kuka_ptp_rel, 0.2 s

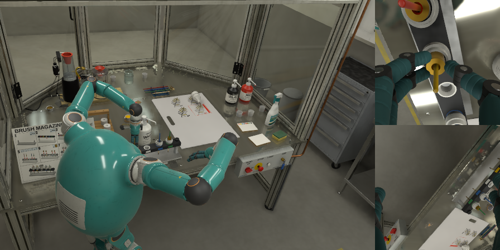R joints 74 132 -58 121 143 -83 -90, 243 -380 344, 4 41 -91, -20 90 39, 126, tips 0 -75 146, 12 74 147, -12 74 147. L joints 94 57 -81 127 -86 81 130, 330 119 159, -1 2 -100, 75 67 0, 16, tips 0 17 146, 12 -15 146, -12 -16 147. Torso joints 487. Base. Camera -732 -820 1334, 71 40 -58, 56 -82 11

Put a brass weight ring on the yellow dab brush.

L: PTP_REL {A1 -0.28, A2 -0.15, A3 -0.20, A4 -0.12, A5 -0.41, A6 -0.16, A7 -0.01}
L: GRIP(0.5)
L: SET_thumb({thumb_x 0.0, thumb_y -1.7, thumb_z -1.0})
L: SET_index({index_x 0.0, index_y 1.2, index_z -0.4})
L: SET_middle({middle_x 0.0, middle_y 1.1, middle_z -0.4})
